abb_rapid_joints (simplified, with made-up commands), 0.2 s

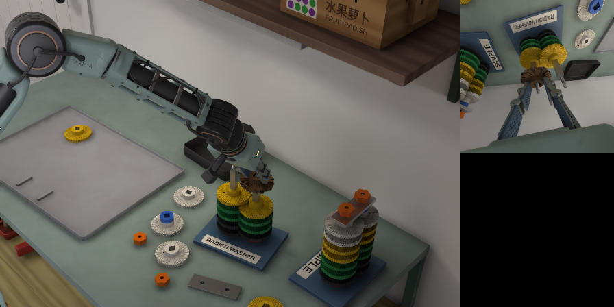R joints 9 39 -20 92 62 37 95, 683 -167 217, 55 15 -82, -27 96 -1, 32. Torso joints 424. Base. Camera -165 -939 1116, 57 57 -59, 71 -70 0
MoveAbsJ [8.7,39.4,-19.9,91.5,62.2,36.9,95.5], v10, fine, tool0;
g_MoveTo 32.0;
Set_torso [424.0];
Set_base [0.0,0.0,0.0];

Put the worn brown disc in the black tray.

MoveAbsJ [7.0,36.7,-22.3,90.3,58.5,39.9,100.3], v200, fine, tool0;
g_MoveTo 0.0;
Set_base [0.1,-0.1,0.0];
